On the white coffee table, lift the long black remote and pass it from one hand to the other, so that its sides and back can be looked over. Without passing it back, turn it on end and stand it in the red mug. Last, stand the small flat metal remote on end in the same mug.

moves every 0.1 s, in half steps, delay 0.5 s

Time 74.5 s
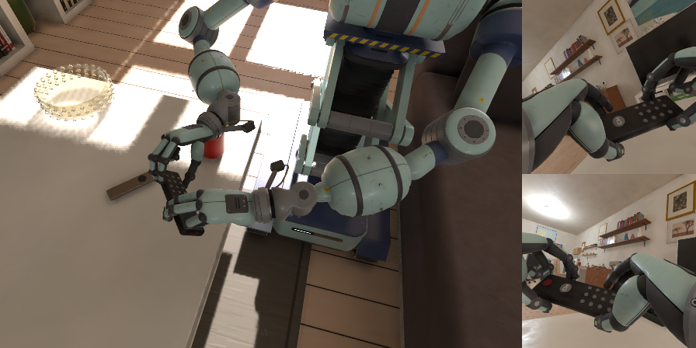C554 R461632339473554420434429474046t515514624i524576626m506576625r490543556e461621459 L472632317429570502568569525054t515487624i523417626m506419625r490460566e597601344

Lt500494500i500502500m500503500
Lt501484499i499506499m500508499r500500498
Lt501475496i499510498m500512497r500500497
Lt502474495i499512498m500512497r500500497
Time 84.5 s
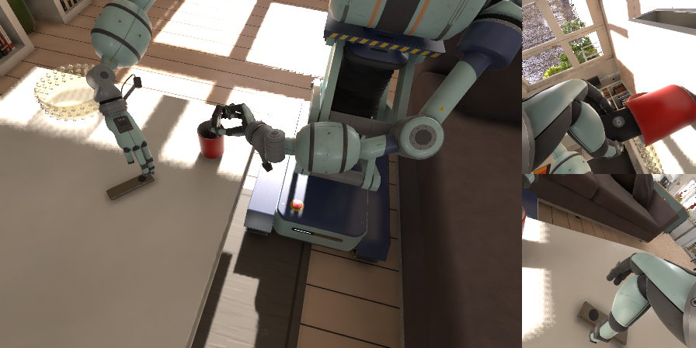C554 R428666376496599491558495419084t515497625i524596626m506597625r490541566e443586461 L479656404407529522476498403046t515485624i523424625m506424625r490457556e593622363

hold
Lt503474494m500513496
hold
hold
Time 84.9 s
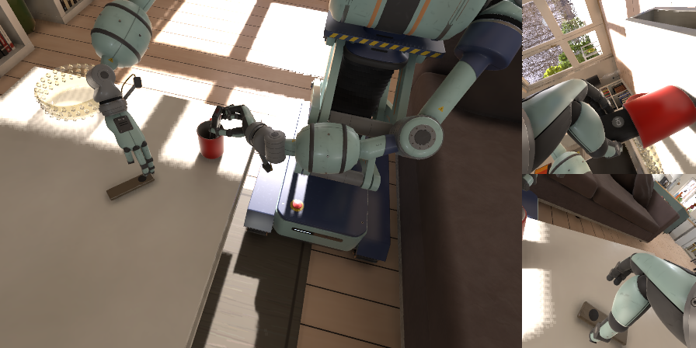C554 R428666376496599491558495419084t515497625i524596626m506597625r490541566e443586461 L479657404407528522477498403046t514485624i523424625m506424625r490457556e593622364

Ri500501500m500499500 Lt502478496i499511498m499511497
Rt500504500i500497500m500496500 Lt500491499i500504499m500505499
Rt500507500i500494500m500492500 Lt499500500i500499500m500499500
Rt500509500i500491500m500495500 Lt499500500
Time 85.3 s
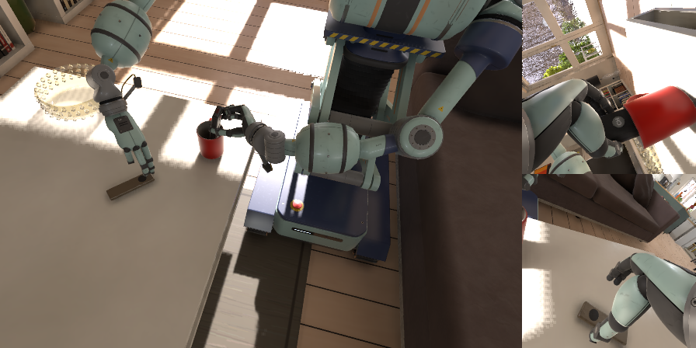C554 R428666376496599491558495419084t515497625i524596626m506597625r490541566e443586461 L479657404407529522477498403046t515485624i523424625m507424625r490457556e593623364

Rt500503500i500497500m500495500 Lt499500500i500499500m500499500
Rt500503500i500497500m500496500 Lt499500500i500499500m500499500
Rt500501500i500501500m500499500 Lt500501500i500498500m500498500
Rt500509500i500497500m500497500r500500499 Lt500505500i500495500m500494500r500501502
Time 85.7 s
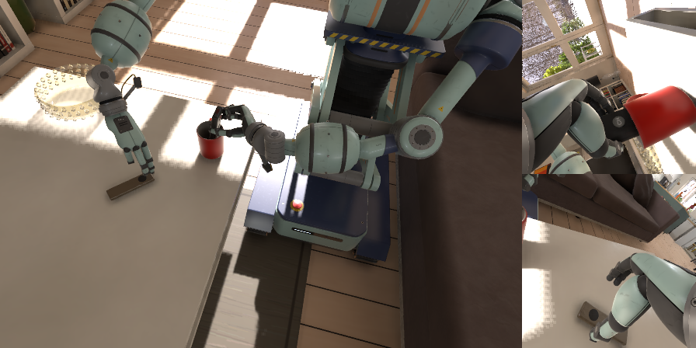C554 R428666376496599491558495419077t515501625i524593626m506592625r490541566e443586461 L479657404407529522477498403048t515487624i524423625m507424625r490457556e593622364

Rt500501500i500500499m500499500r500500501 Lt501508500i500491500m500491500r500501505
Rt500501500i500501500m500498500 Lt501509500i500489500m500489500r500501505
Rt500497500i500499500m500501500r500500501 Lt500507500i500491500m500491500r500501505
Lr500501505
